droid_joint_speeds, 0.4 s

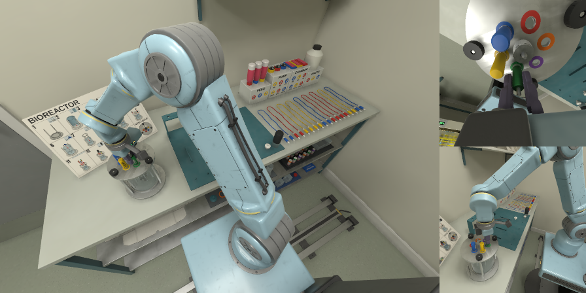R joints -20 27 20 106 -27 58 -19, 454 274 212, 0 1 -100, 75 -66 -1, 15. Torso joints 528. Base. Camera 8 151 710, 56 -28 -78, -45 -90 0

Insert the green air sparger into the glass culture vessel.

[-0.01, 0.01, -0.01, 0.01, -0.01, -0.03, 0.02, 0.99, 0.000, 0.000, 0.000, 0.000]
